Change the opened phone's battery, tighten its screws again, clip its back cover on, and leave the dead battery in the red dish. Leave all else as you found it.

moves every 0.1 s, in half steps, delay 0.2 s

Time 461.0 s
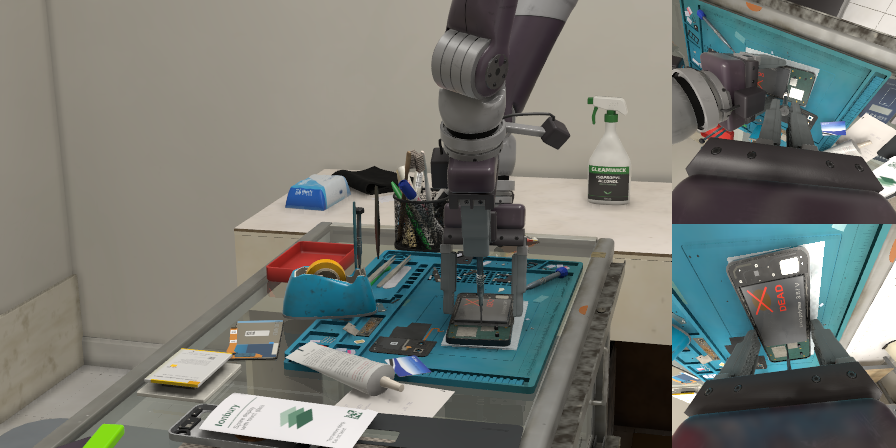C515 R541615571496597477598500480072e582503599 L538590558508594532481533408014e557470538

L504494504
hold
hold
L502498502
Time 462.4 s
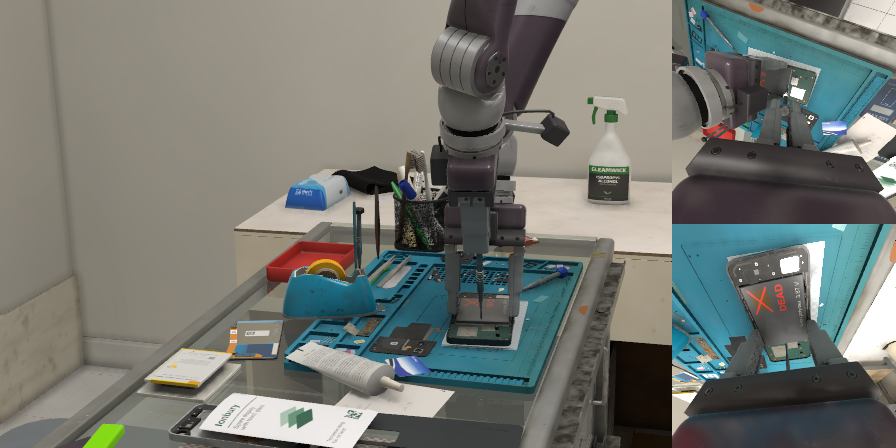C515 R541614571495597477598500480062e582503599 L538589558508594533481534408014e557470537

L501492492
L500486484
L498480484496500502500
L495476487490500503500
L495476493488500503500
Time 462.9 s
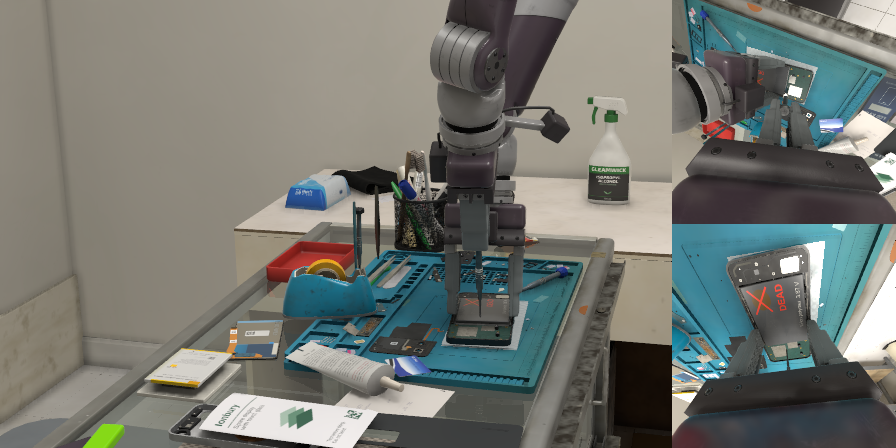C515 R541615571495597477598500480062e582503599 L537587556507594533481533408014e559468536

R502498502 L494480497488500503500
R502496502
R502494500 L502496500
R502492500
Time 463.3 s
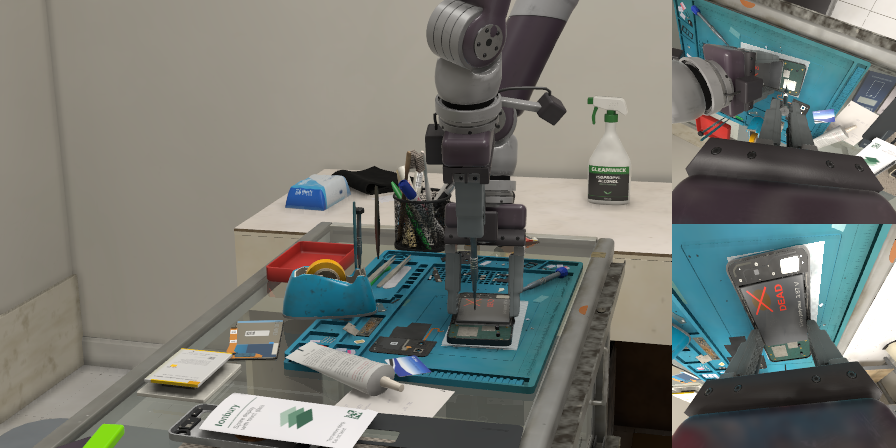C515 R541614571495597476598500480062e582503599 L535583555506597525480526405014e561464538

R502492500
R502492502
R504492502
R504492504
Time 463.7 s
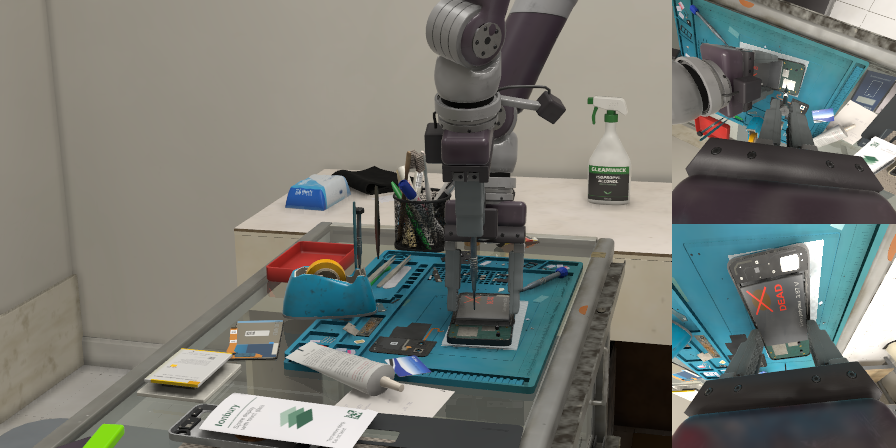C515 R541613571495597477598500480062e582502599 L535583554506597525480526405014e561464538

R503492506
R503494508
R503496510
R503496508
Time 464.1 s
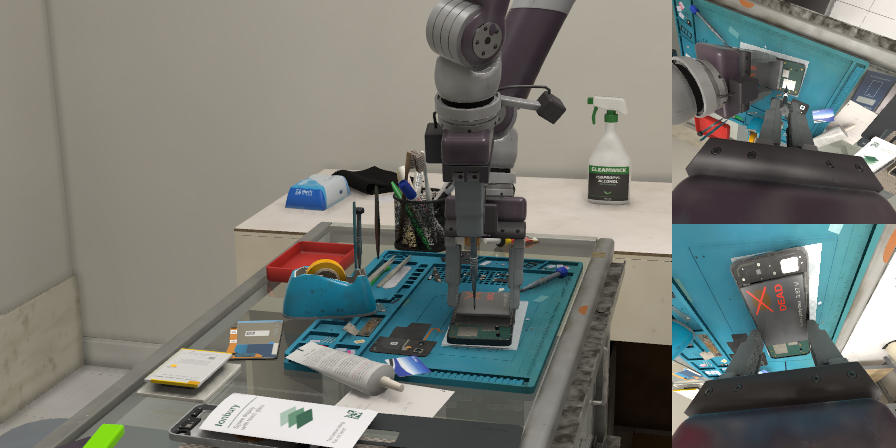C515 R541612572495597476598500480062e583500600 L535583555506597525480526405014e561464538

R505496507
R506498505
hold
hold
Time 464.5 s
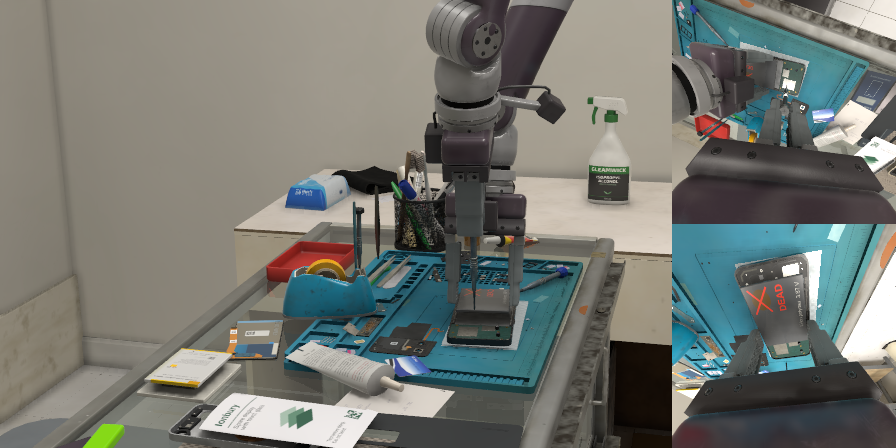C515 R541612573495597476598500480062e583500600 L535583555506597525480526405014e561464538

hold
hold
hold
L506498503
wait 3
R502500502 L499496494496500500500
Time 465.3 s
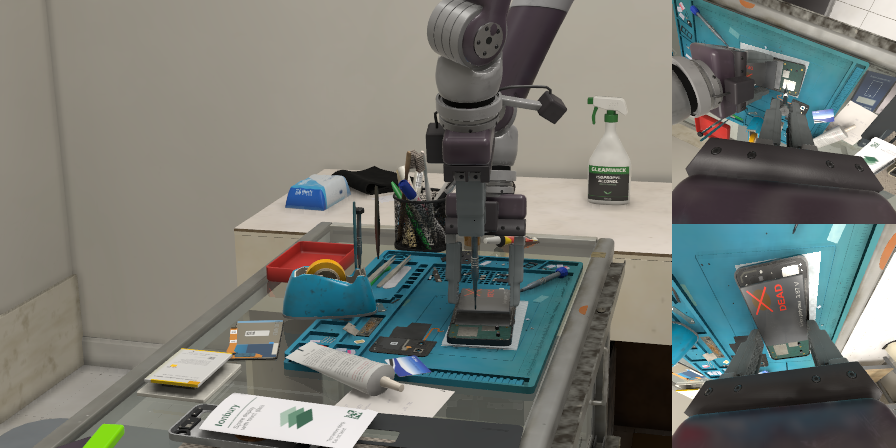C515 R541612573495597476598500480062e583500600 L536583555506597525480526405014e561464538

R504504504 L495494487490500501500
R503504506 L496492483488502503500
R504504504 L496492483486500503500
R502504502 L496492483488500503500
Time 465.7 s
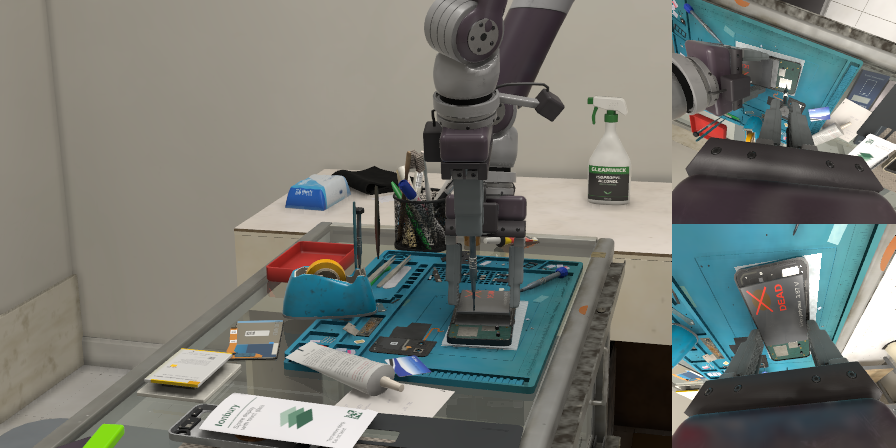C515 R541613574495597476598500480062e583501601 L535582552505598520480521404014e562463538

R502504502 L497492488490500503500
R502502502 L499494494
hold
hold
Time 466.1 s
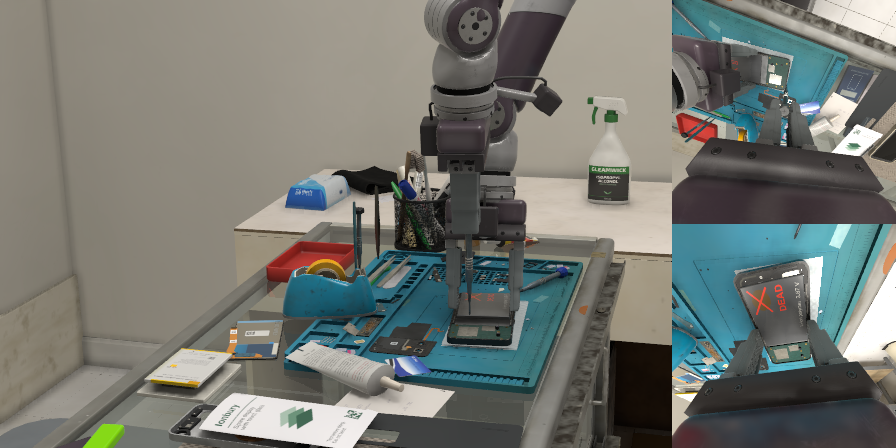C515 R541614574495597477598500480062e582501601 L533581550503599514480514403014e563462539

R502500500498500500510
hold
hold
R504498502500500500500
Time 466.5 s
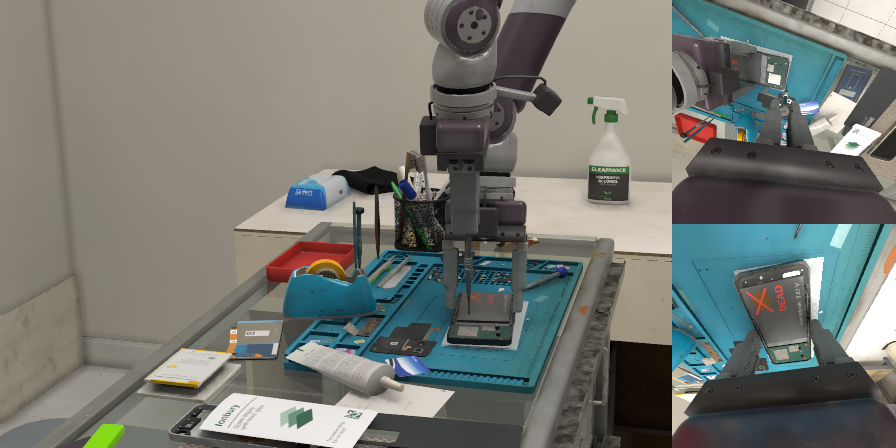C515 R541614574495597476598500480072e582502601 L533581550503599514480514403014e562462539

R504496502500500500521
R502484500
R502472500502496502500
R502476502504486502500
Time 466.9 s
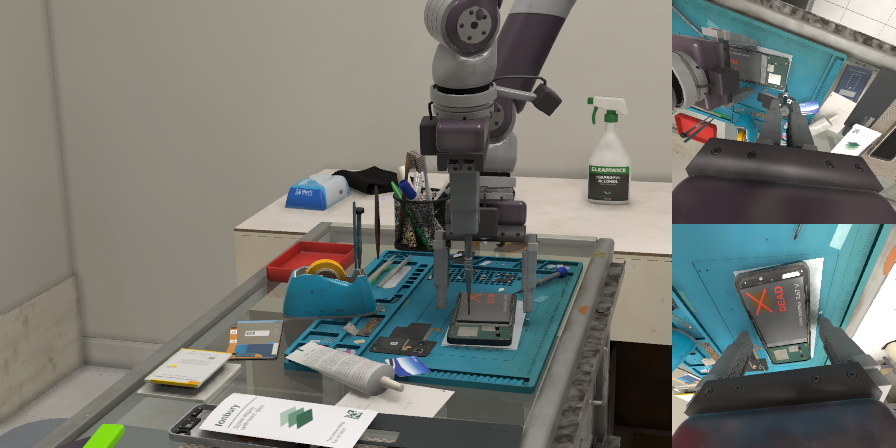C515 R541612574495597476598500480093e583501601 L533581550503599514480514403014e562462539

R504488504506476505500
R503496506508468505500 L502498500
R503498506509464507500
R503500506510464505500
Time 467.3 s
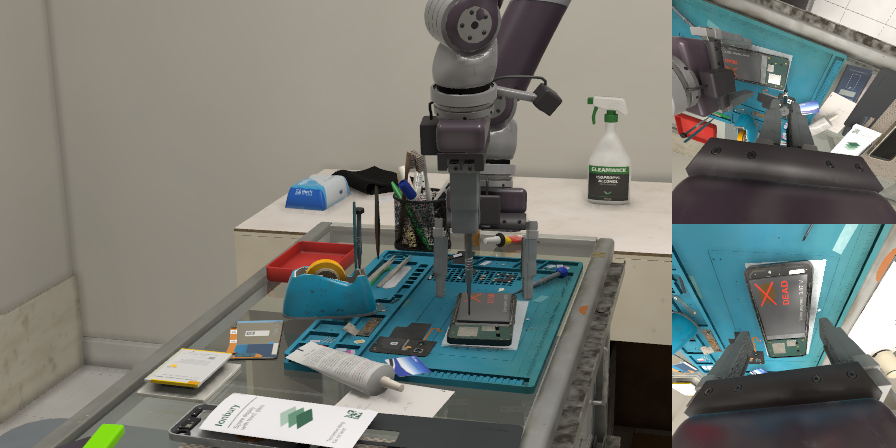C515 R541610574496598479600503495093e583499600 L533581550503599514480514403014e562462539

R501498506508466505500
R501498506508466505500
R501498506508464505500
R503498506508464505500
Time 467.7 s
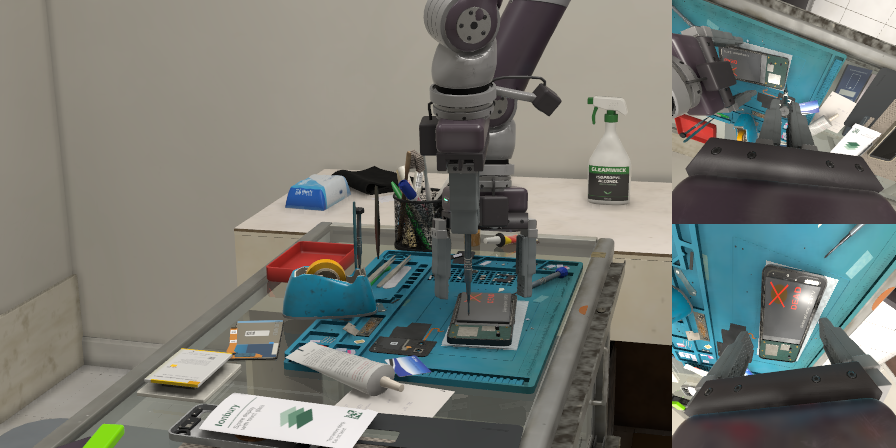C515 R541610575497599484598506521093e583499600 L533581549503599514480514403014e562462539

R503498506508466505500
R504498504508466505500
R502498504508464503500
R503498506508464503500
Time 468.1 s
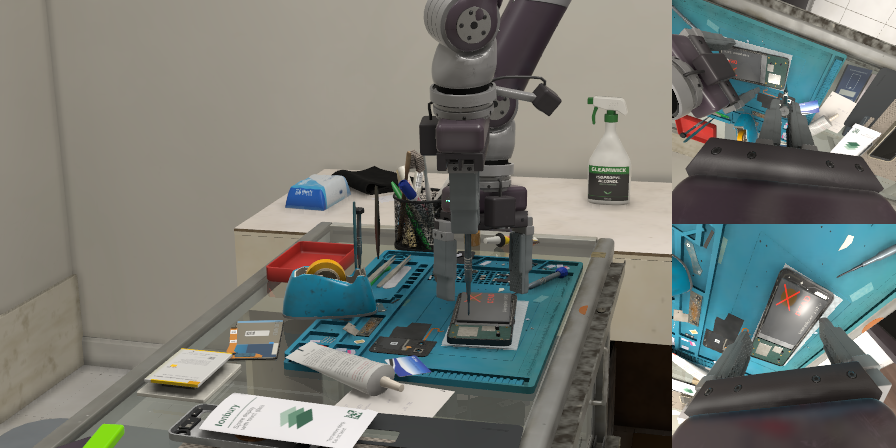C515 R541610576498599489588507546093e583499599 L533581549503599514480514403014e562462539

R503498506508464503500
R503498506508466501500
R503498506508466501500
R503498506508464501500
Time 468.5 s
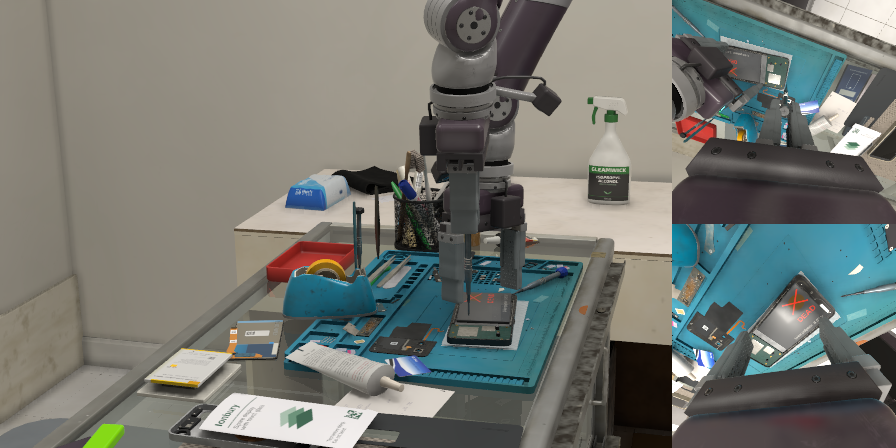C515 R541610577499600494573505568093e583499597 L533581549503599514480514403014e562462539

R501498506506464501500
R501498506506464501500
R501498506506466499500
R503498506508466499500
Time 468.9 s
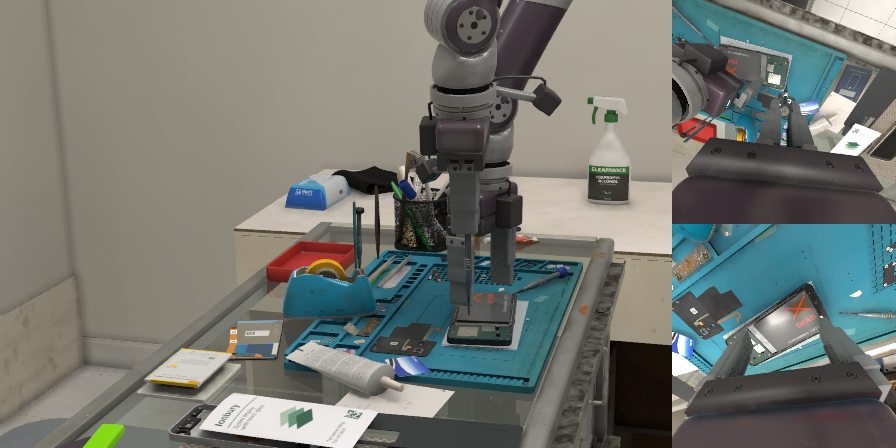C515 R541610579500600498553502585093e583500597 L533581549503599514480514403014e562462539

R503498506508466499500
R504498504506466499500
R504498504504472498500
R502502504504480498500
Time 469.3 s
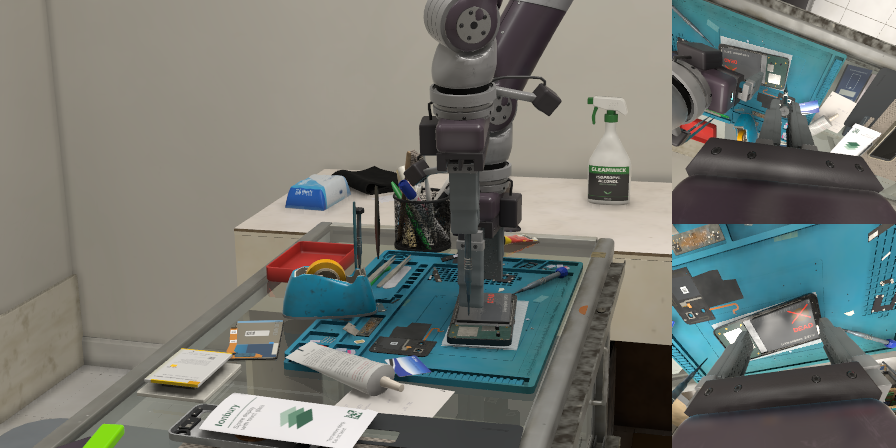C515 R541610579501600503530497595093e583500595 L533581549503599514480514403014e562462539

R502504502502488500500
hold
R504500502
R504498502500500500500
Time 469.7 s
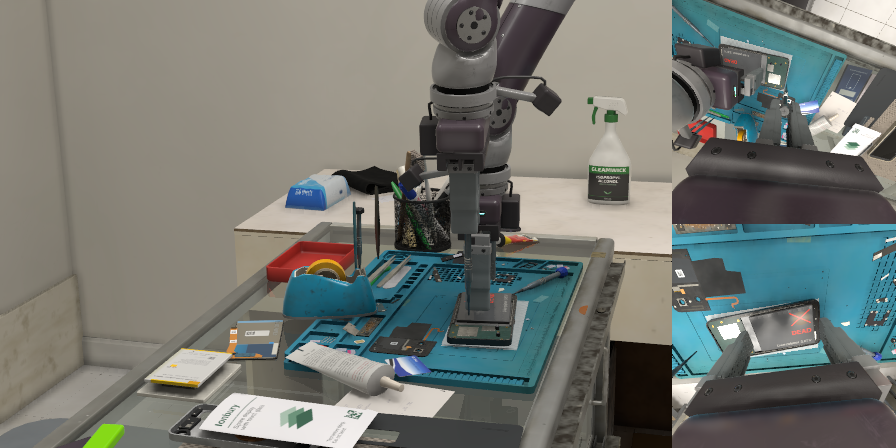C515 R541611580501600505520495598093e583501595 L533581549503599514480514403014e562462539

hold
R502498500
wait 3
R504504502
R504510502500498500500
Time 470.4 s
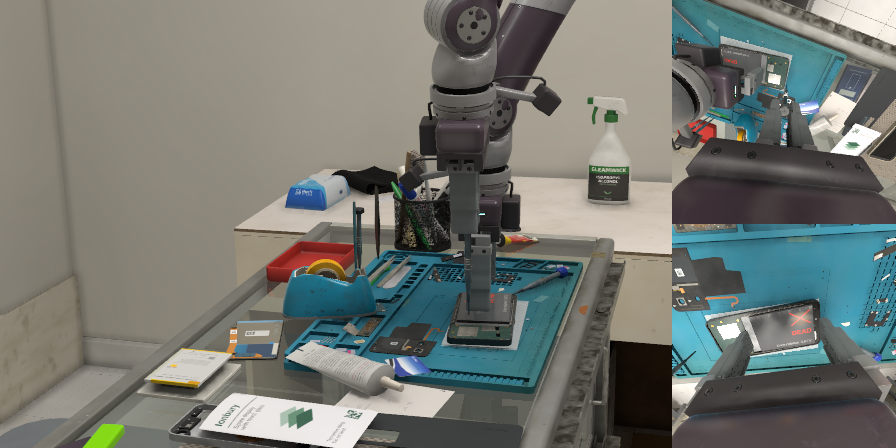C515 R541611580501600505520495598093e583501595 L533581549503599514480514403014e562462539

R502512502
R502508500498498502500
R502504500498498502500
hold
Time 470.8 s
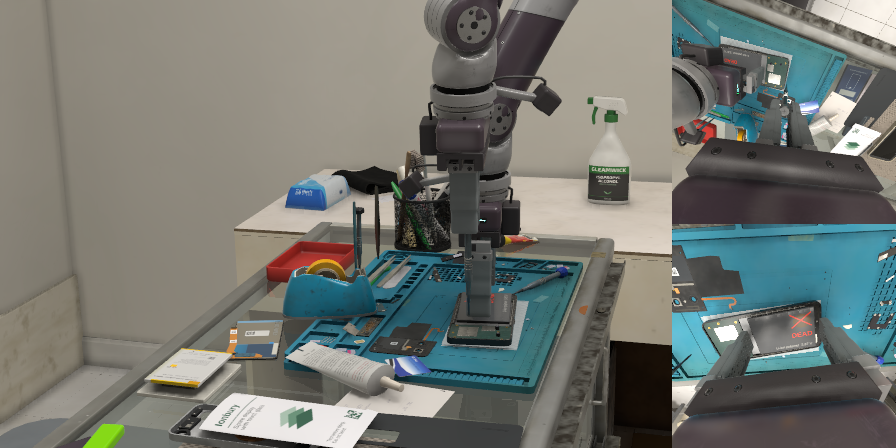C515 R541613580501600505519495598093e582503595 L533581549503599514480514403014e562462539

hold
R504498502500500500500
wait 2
R502498500
hold
R502500500
R504504502
R504508502
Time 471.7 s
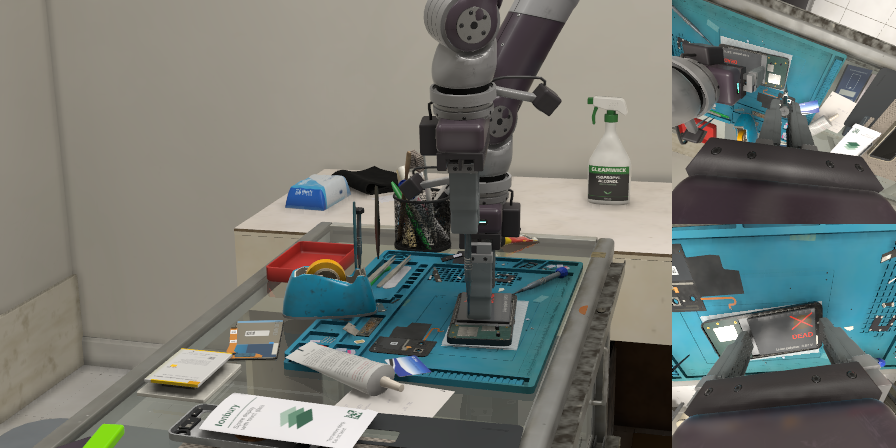C515 R541614580501600504518496598093e582503595 L533581549503599514480514403014e562462539

R504508502
R502504502
hold
R502500500
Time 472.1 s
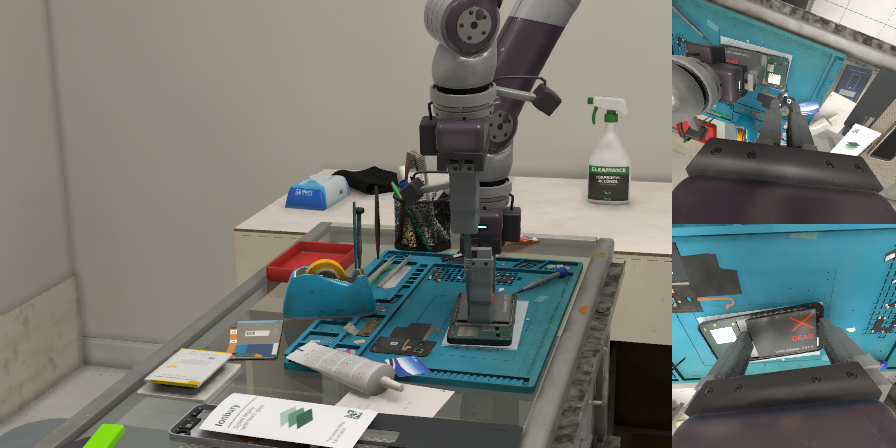C515 R542615580501600504518496598093e582505595 L533581549503599514480514403014e562462539

hold
hold
hold
R502500502
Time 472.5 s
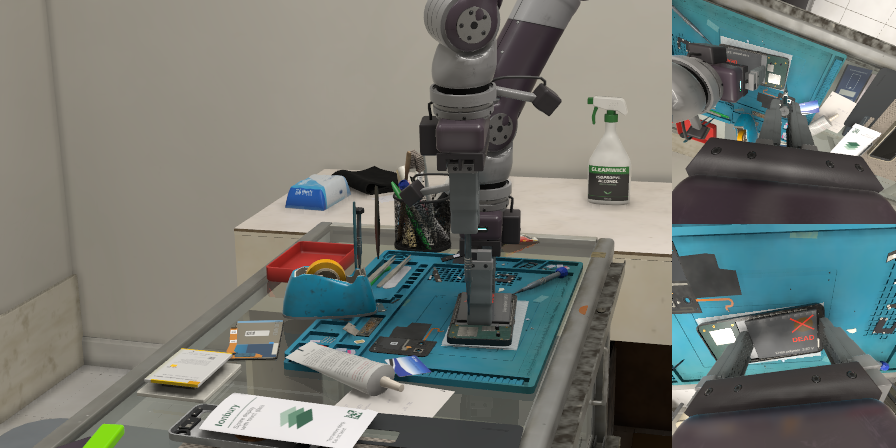C515 R541616580501600504518496598093e582505595 L533581549503599514480514403014e562462539

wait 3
R504502500
hold
hold
R504502502500500500491
hold
R504502502500500500491
hold
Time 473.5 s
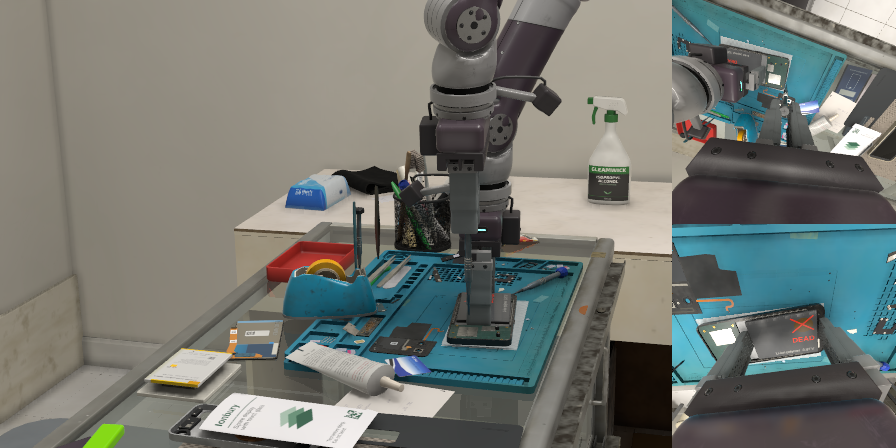C515 R541616580501600504518496598090e582505595 L533581549503599514480514403014e562462539

hold
R504500500
R504498500
R504496502
R504494502
R502490502
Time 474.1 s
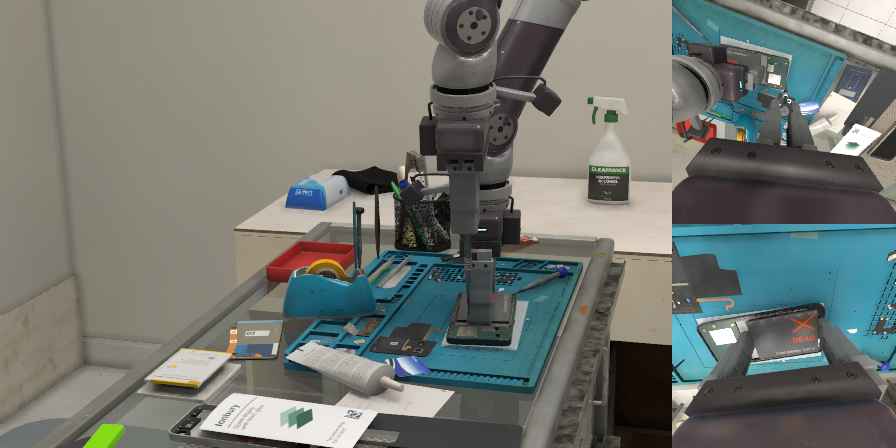C515 R542616580501600504518495598089e582505595 L533581549503599514480514403014e562462539

R502486500
R502484500
R502484500
R502484500
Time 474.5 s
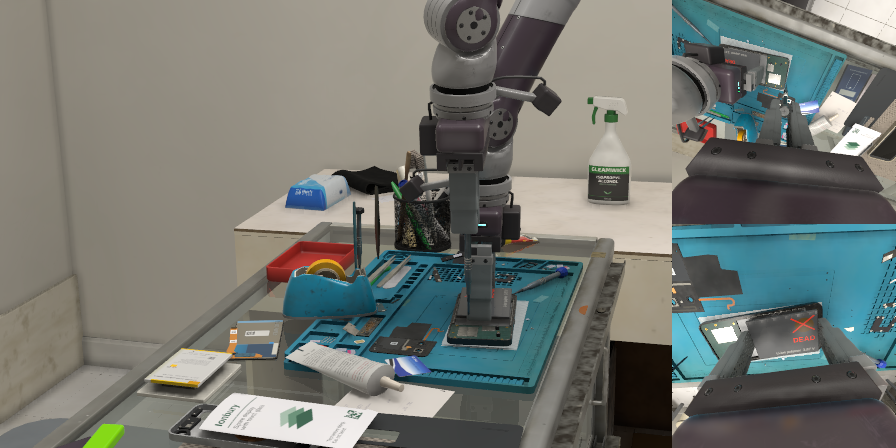C515 R542614580501600505518495598089e582503595 L533581549503599514480514403014e562462539

R502486502
R502490502
hold
R504496500
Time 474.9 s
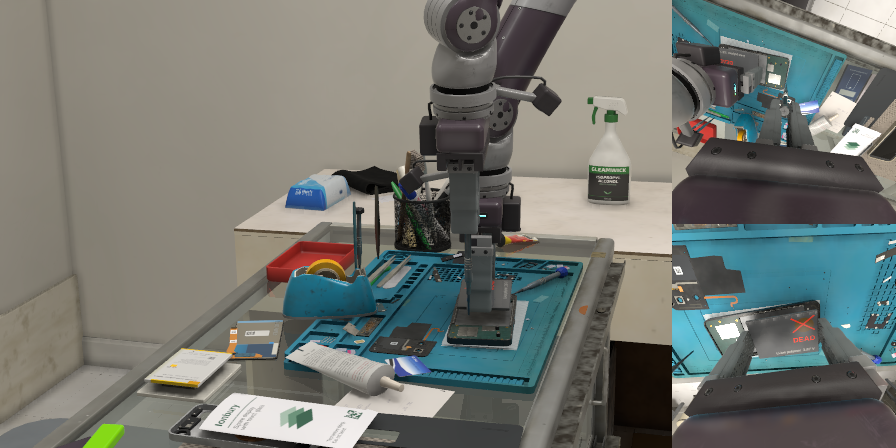C515 R541611580501600505518495598089e583501595 L533581549503599514480514403014e562462539

hold
hold
hold
R505484515
R507470527
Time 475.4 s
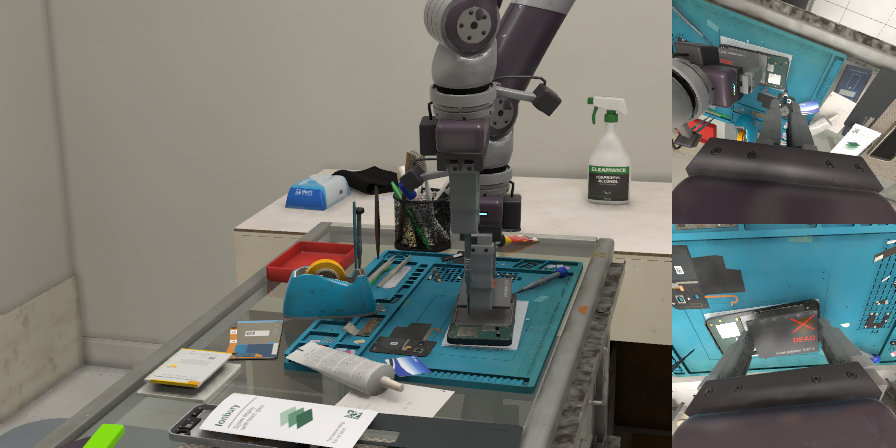C515 R542611580501600505518495598089e583501595 L533581549503599514480514403014e562462539

R512460543
R516460558
R517466568498500500500
R518474576
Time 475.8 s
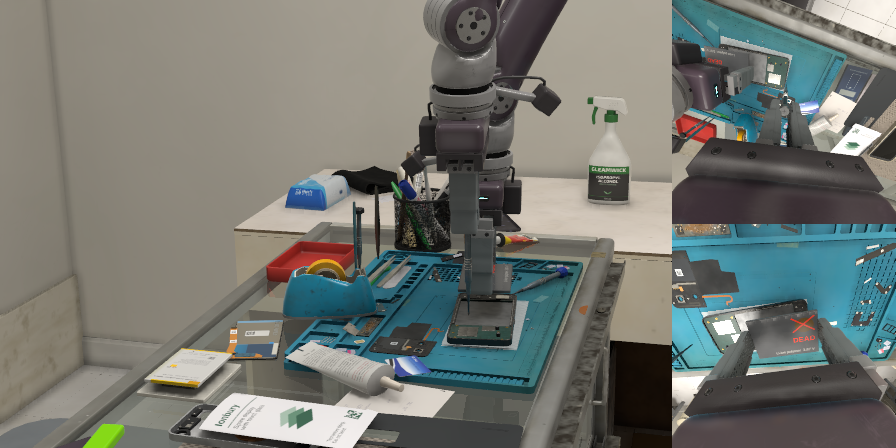C515 R543605586500600504518496598089e585493600 L533581549504599514480514403014e562462539

R520480579498500500500
R520482579498500500500
R520484577498500500500
R520484575498500500500
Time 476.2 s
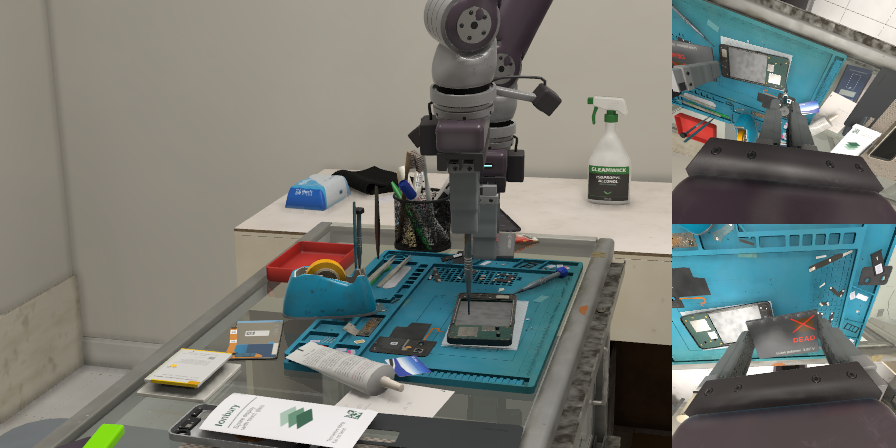C515 R547600602500600502518498598089e587486611 L533581550504599514480514403014e562462539

R516486560
R512490541
R508496521500500498500
hold
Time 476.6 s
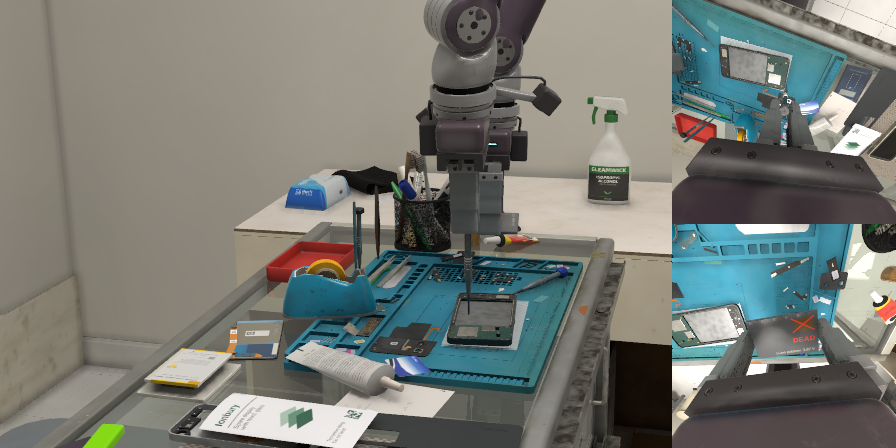C515 R550598615500600500518500598089e589482618 L533581550503599514480514403014e562462539

hold
hold
hold
hold
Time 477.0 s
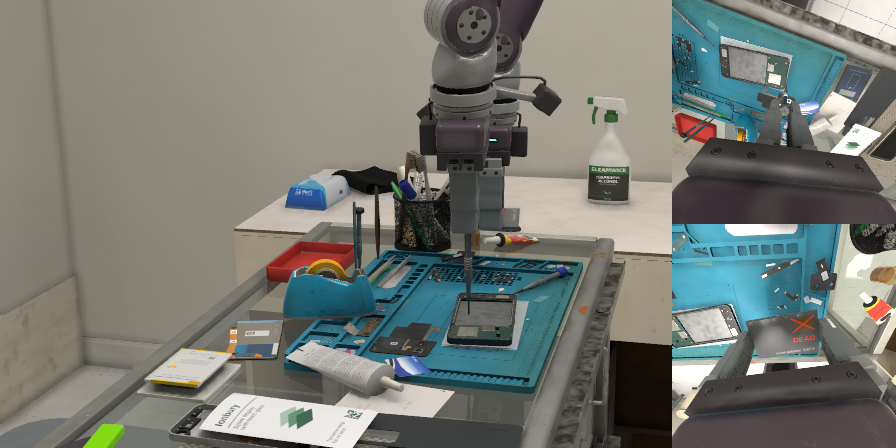C515 R550597616500600500518500598089e589482619 L533581550503599514480514403014e562462539

L501488508494500501500
L496480520486496503500
L487476545479480504500
L481480570479458504500
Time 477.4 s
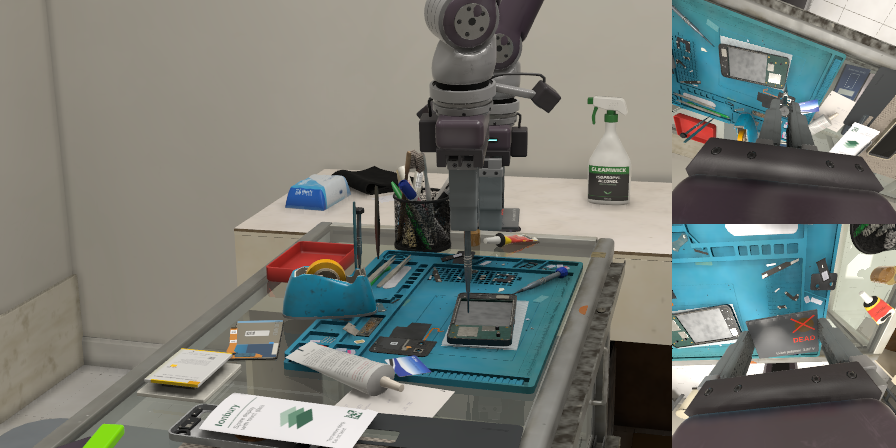C515 R550597616500600500518500598089e589482619 L533579551503600509481509402014e564461541

L474492590487432505500
L470508597497412508500
L469516601505404509500
L471518602507406507500
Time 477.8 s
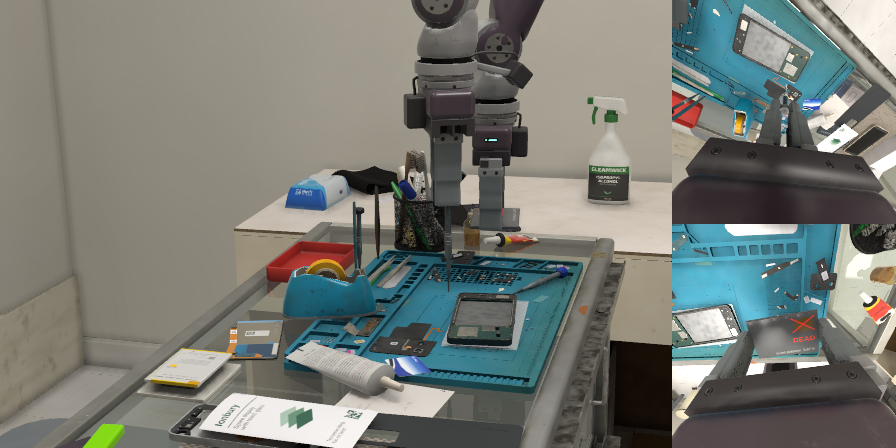C515 R550598617500600500518500598089e589482619 L527578568498600498524499403014e564463554

L471516602507414507500
L473514606505424507500
L475510608506436505500
L477508608504448502500
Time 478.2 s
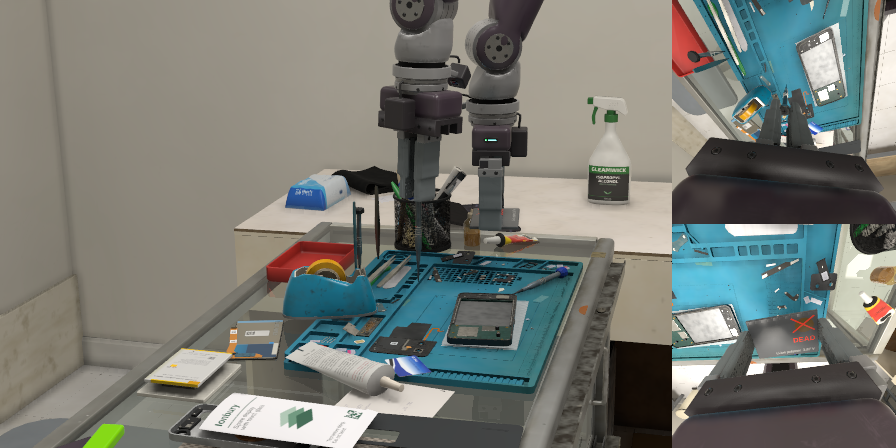C515 R550597616500600500518500598089e589482619 L521582589494600498576503435014e562471567

L477508606504460502500
L478508596504468502500
L472508575504478502500
L465510549502488500500
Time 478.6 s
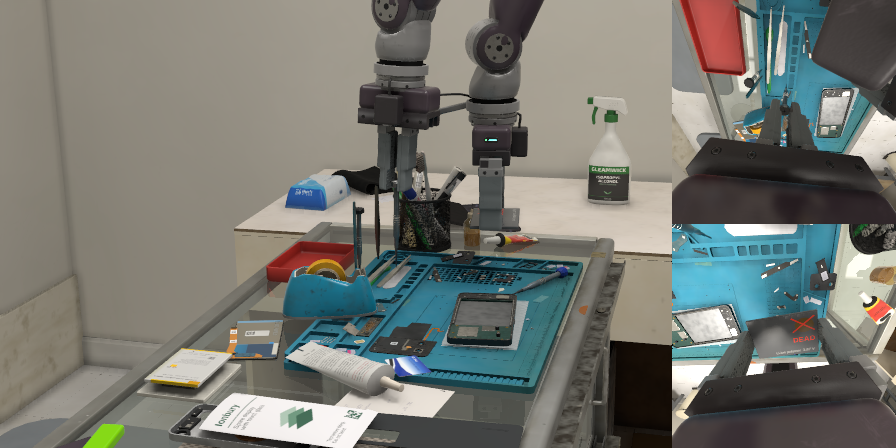C515 R550598617500600500518500598089e589482619 L516584611494600497592505461014e561482578

L463514528502494500500
L464514514
L477514506
L492512501
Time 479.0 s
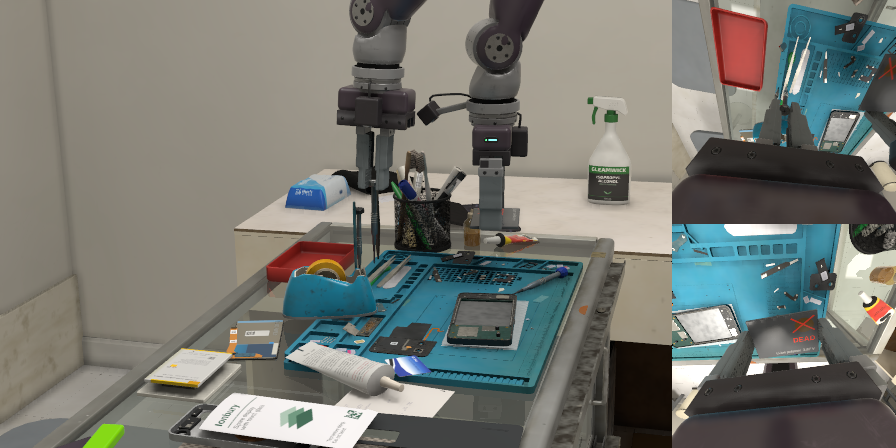C515 R550598617500600500518500598089e589482619 L508586619494600497594505467014e557493582

L500508498
hold
hold
hold
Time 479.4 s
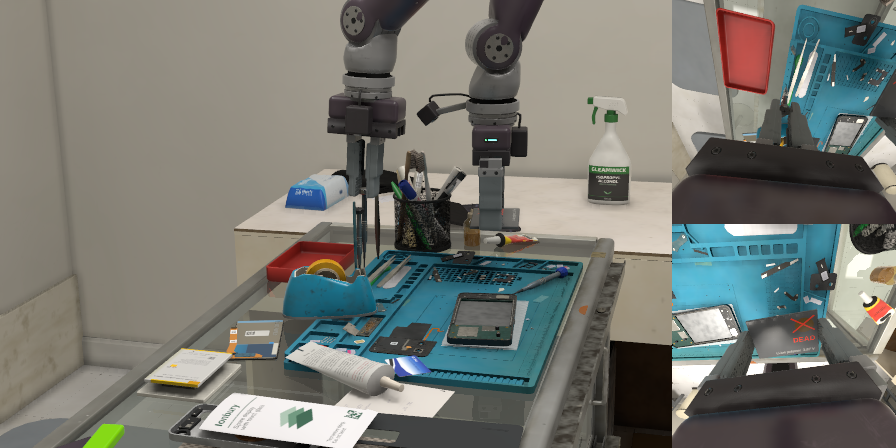C515 R550597617500600500518500598089e589482619 L507588619493600498594506467014e556495582

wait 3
L500498498
L500498496
hold
hold
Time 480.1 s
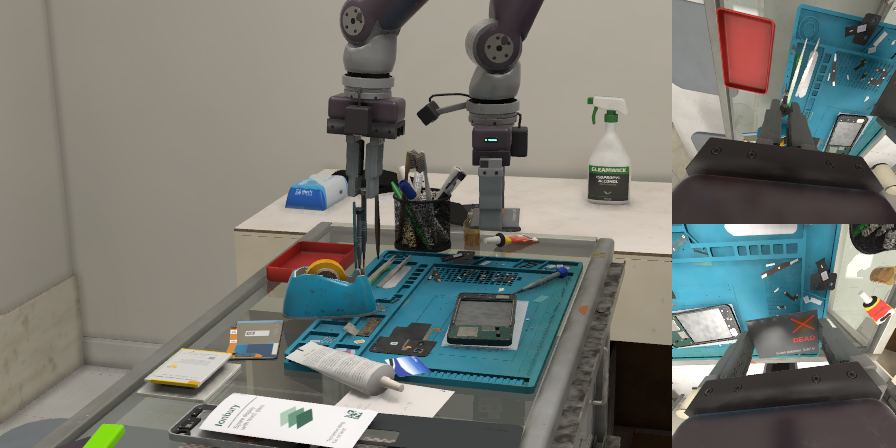C515 R550598617500600500518500598089e589482619 L506588619493600498594505467014e556495582

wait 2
L500500498
L500502498
L500504498
L502504500
L502504498
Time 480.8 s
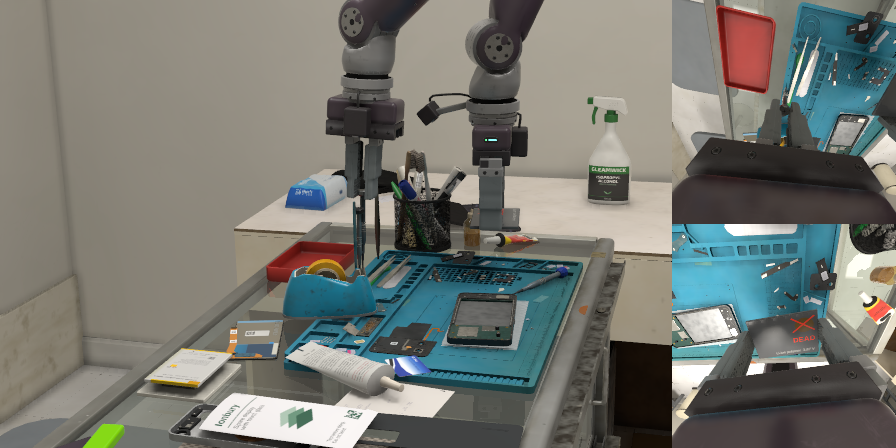C515 R550598617500600500518500598089e589482619 L506589619493600498594505467014e556496582

L504502498
L504502498
L502504498
hold
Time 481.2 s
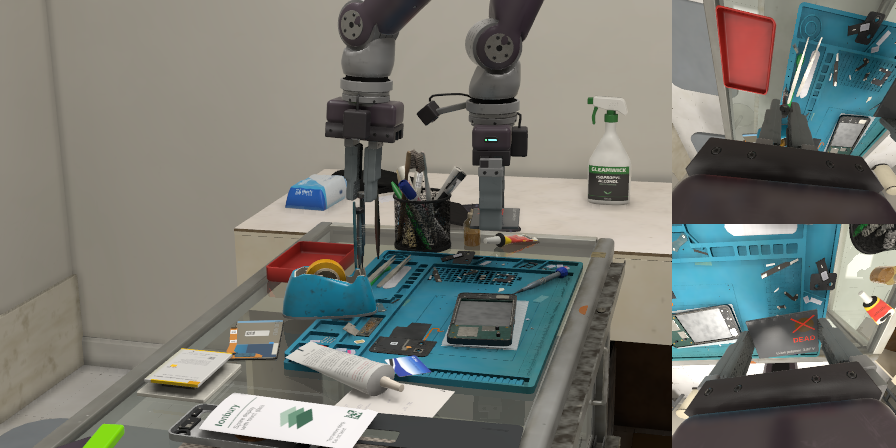C515 R550597617500600500518500598089e589482619 L506590619493600498594506467014e556496582

hold
hold
L502498498
L502494498
hold
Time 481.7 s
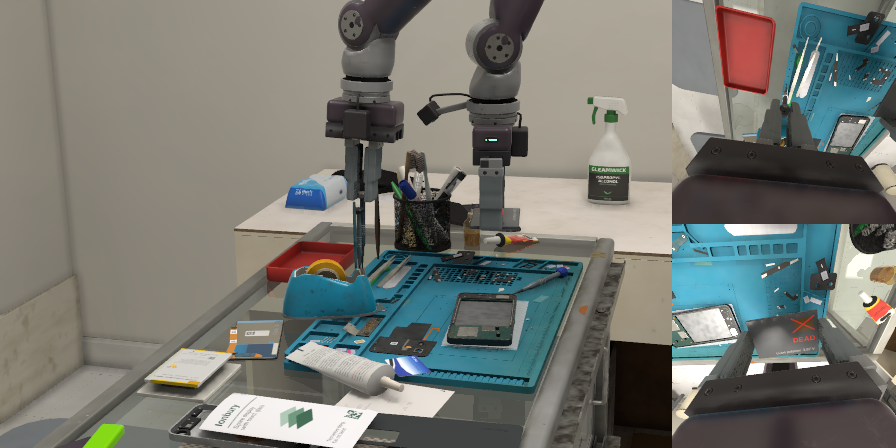C515 R550598617500600500518500598089e589482619 L506590619494600498594505467014e556497582

hold
hold
L502500498
hold
L502502498
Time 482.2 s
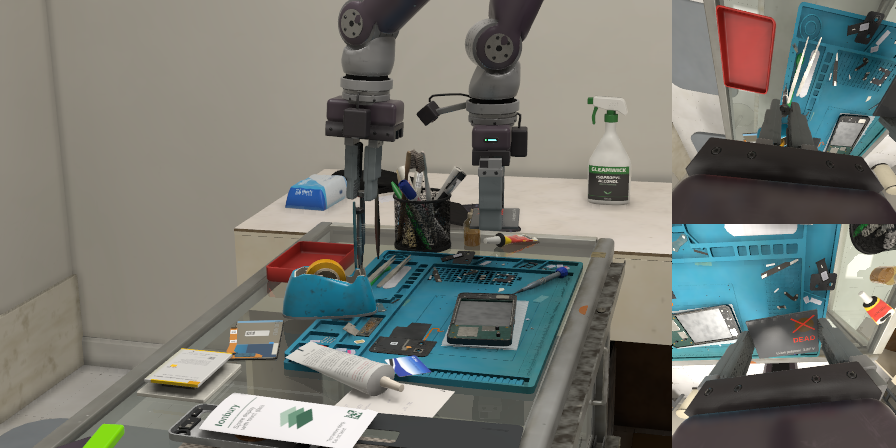C515 R550597617500600500518500598089e589482619 L506589619493600498594505467014e556496582

L502502498
L502502498
hold
hold
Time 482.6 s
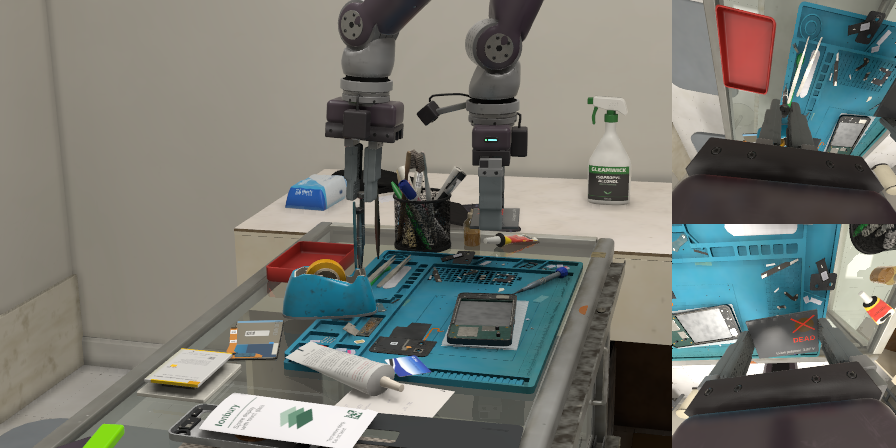C515 R550597617500600500518500598089e589482619 L506590619493600498594506467014e556496582

hold
L502498498
L502494498
L504494498
hold
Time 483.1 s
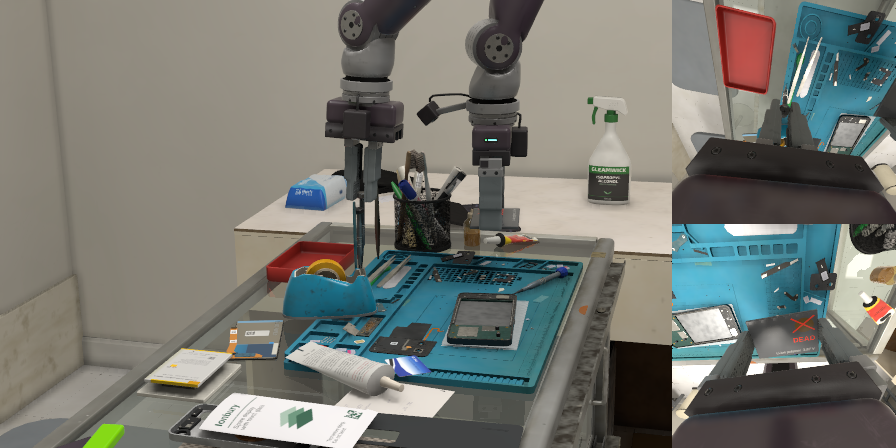C515 R550598617500600500518500598089e589482619 L506589619493600498594505467014e556496582

L504498498
hold
L502500498
L502502498
L502504498
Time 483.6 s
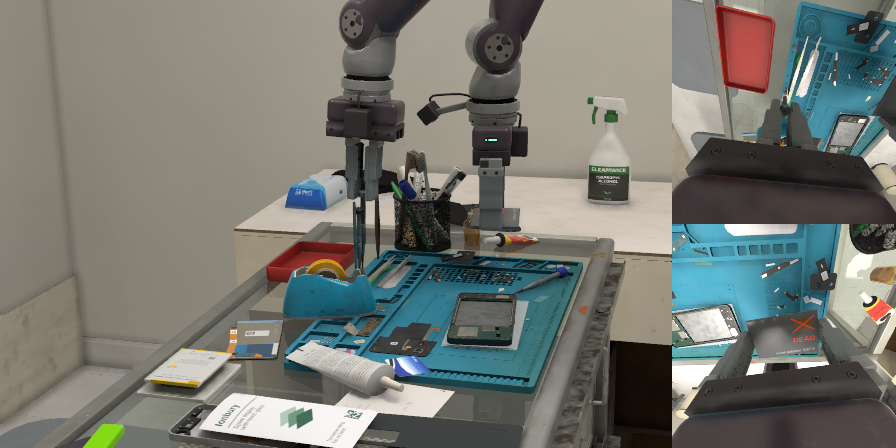C515 R550597617500600500518500598089e589482619 L506589619493600498594505467014e556496582

hold
hold
L502498500
L502494500
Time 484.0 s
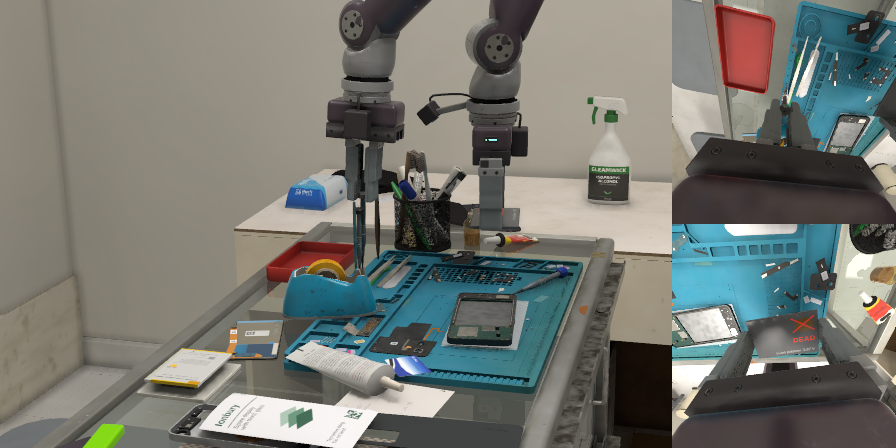C515 R550597617500600500518500598089e589482619 L506590619493600498594506467014e556496582

L500494500
hold
hold
L502500498
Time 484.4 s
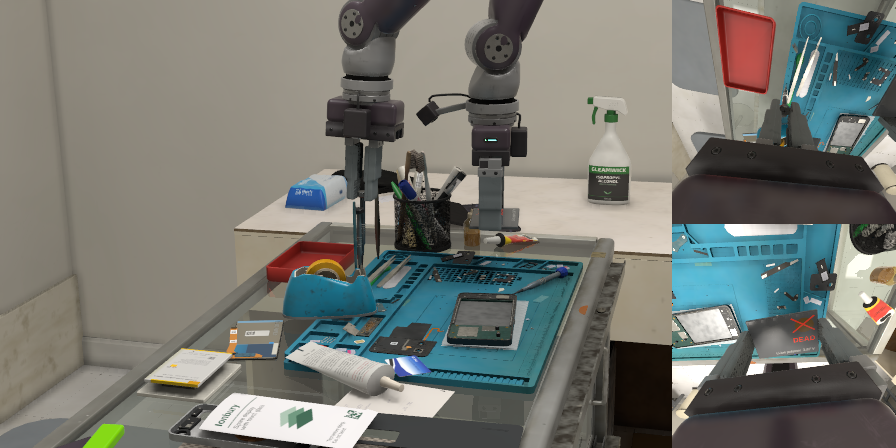C515 R550598617500600500518500598089e589482619 L506589619494600498594505467014e556496582

L502502498
L502502498
L502502500
L504502500
